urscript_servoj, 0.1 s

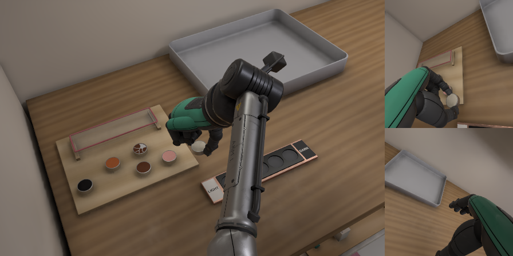R joints 152 18 -86 93 -82 96 -104, 463 44 1122, 0 0 -100, 100 0 0, 96, tips 15 -12 123, 21 106 124, 4 106 125, -13 107 122, -28 104 102. L joints -33 89 58 118 60 -80 63, 519 439 866, 0 1 -100, -82 -57 0, 13, tips 15 -28 124, 16 -66 125, 7 -45 63, -10 -42 56, -22 -42 51. Torso joints 119. Base. Camera 96 556 1360, 68 -17 -71, -29 -96 -4
servoj([2.6574, 0.3057, -1.4971, 1.6245, -1.4333, 1.6770, -1.8102]) # right
rq_move(0) # right
set_thumb([0.015, -0.012, 0.123]) # right
set_index([0.021, 0.106, 0.124]) # right
set_middle([0.004, 0.106, 0.125]) # right
set_ring([-0.013, 0.107, 0.122]) # right
set_little([-0.028, 0.104, 0.102]) # right
servoj([-0.5746, 1.5609, 1.0123, 2.0529, 1.0503, -1.3891, 1.1014]) # left
rq_move(220) # left
set_thumb([0.015, -0.028, 0.124]) # left
set_index([0.016, -0.066, 0.125]) # left
set_middle([0.007, -0.045, 0.063]) # left
set_ring([-0.010, -0.042, 0.056]) # left
set_little([-0.022, -0.042, 0.051]) # left
set_torso([0.119])
set_base([0.000, 0.000, 0.0000])

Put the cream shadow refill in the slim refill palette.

servoj([-0.5488, 1.4483, 1.0268, 2.1463, 1.0782, -1.3599, 0.9251]) # left
rq_move(255) # left
set_thumb([0.016, -0.038, 0.121]) # left
set_index([0.016, -0.056, 0.123]) # left
set_ring([-0.010, -0.042, 0.057]) # left
set_little([-0.022, -0.042, 0.050]) # left
